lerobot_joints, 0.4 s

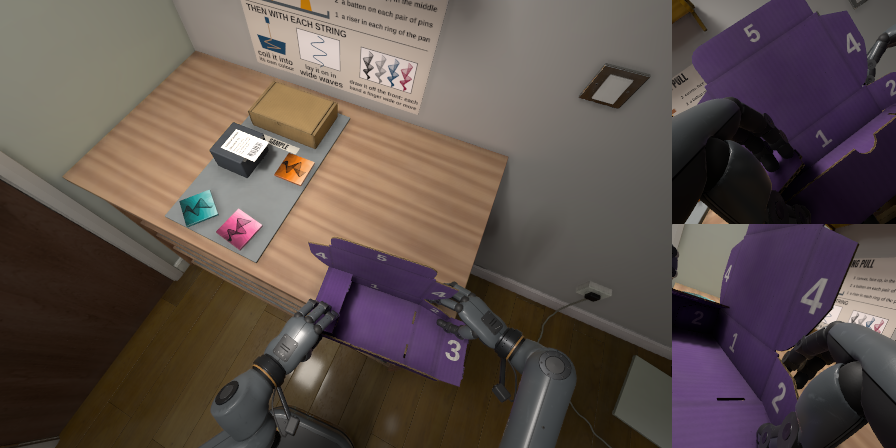R joints 22 23 9 73 88 -77 -59, 614 -217 892, 8 61 -79, 56 63 54, 49, tips 19 20 123, 27 85 125, 6 85 124, -16 84 121. L joints -15 11 -42 117 -41 -35 46, 486 14 930, 53 -21 -82, -81 15 -56, 45, tips 16 -16 123, 26 -79 125, 6 -76 124, -15 -72 121. Torso joints 712. Base. Camera 403 -69 1636, 41 19 -89, 36 -93 -3
{"right_j1.pos": 22.1, "right_j2.pos": 22.6, "right_j3.pos": 8.7, "right_j4.pos": 72.7, "right_j5.pos": 88.0, "right_j6.pos": -76.7, "right_j7.pos": -58.9, "right_grip.pos": 51, "right_thumb_x.pos": 19.0, "right_thumb_y.pos": 19.8, "right_thumb_z.pos": 122.9, "right_index_x.pos": 27.0, "right_index_y.pos": 85.1, "right_index_z.pos": 125.0, "right_middle_x.pos": 5.6, "right_middle_y.pos": 84.9, "right_middle_z.pos": 124.4, "right_ring_x.pos": -15.9, "right_ring_y.pos": 84.5, "right_ring_z.pos": 121.4, "left_j1.pos": -15.5, "left_j2.pos": 10.8, "left_j3.pos": -41.8, "left_j4.pos": 116.8, "left_j5.pos": -40.5, "left_j6.pos": -34.9, "left_j7.pos": 46.3, "left_grip.pos": 47, "left_thumb_x.pos": 16.4, "left_thumb_y.pos": -16.1, "left_thumb_z.pos": 123.3, "left_index_x.pos": 26.5, "left_index_y.pos": -78.9, "left_index_z.pos": 124.6, "left_middle_x.pos": 5.6, "left_middle_y.pos": -76.0, "left_middle_z.pos": 124.1, "left_ring_x.pos": -14.8, "left_ring_y.pos": -72.0, "left_ring_z.pos": 120.8, "t1.pos": 711.8, "forward.pos": 0.0, "left.pos": 0.0, "turn_left.pos": 0.0}

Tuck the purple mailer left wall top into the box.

{"right_j1.pos": 22.4, "right_j2.pos": 22.8, "right_j3.pos": 8.4, "right_j4.pos": 72.0, "right_j5.pos": 87.9, "right_j6.pos": -77.4, "right_j7.pos": -59.4, "right_grip.pos": 78, "right_thumb_x.pos": 15.2, "right_thumb_y.pos": -4.1, "right_thumb_z.pos": 122.3, "right_index_x.pos": 27.0, "right_index_y.pos": 88.7, "right_index_z.pos": 124.6, "right_middle_x.pos": 5.6, "right_middle_y.pos": 87.8, "right_middle_z.pos": 124.5, "right_ring_x.pos": -16.2, "right_ring_y.pos": 87.7, "right_ring_z.pos": 121.4, "left_j1.pos": -15.1, "left_j2.pos": 10.6, "left_j3.pos": -41.8, "left_j4.pos": 116.4, "left_j5.pos": -40.4, "left_j6.pos": -34.9, "left_j7.pos": 46.3, "left_grip.pos": 44, "left_thumb_x.pos": 16.7, "left_thumb_y.pos": -19.5, "left_thumb_z.pos": 123.2, "left_index_x.pos": 26.6, "left_index_y.pos": -77.8, "left_index_z.pos": 124.6, "left_middle_x.pos": 5.6, "left_middle_y.pos": -75.6, "left_middle_z.pos": 124.3, "left_ring_x.pos": -14.5, "left_ring_y.pos": -72.7, "left_ring_z.pos": 120.8, "t1.pos": 711.5, "forward.pos": 0.0, "left.pos": 0.0, "turn_left.pos": 0.0}
